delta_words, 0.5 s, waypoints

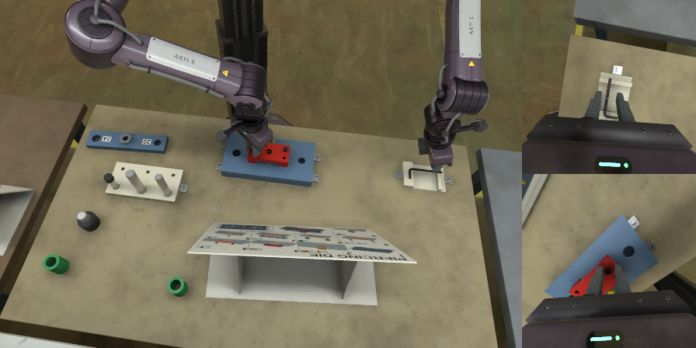R -29 823 511, -1 100 0, -70 0 71, 20. L 474 832 472, 34 94 -2, -6 0 -100, 26. Base. Camera 902, 0 89 47, 100 1 0

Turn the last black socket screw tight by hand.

R right 1 ccw 61 L right 0 tipaway 0 B500500500
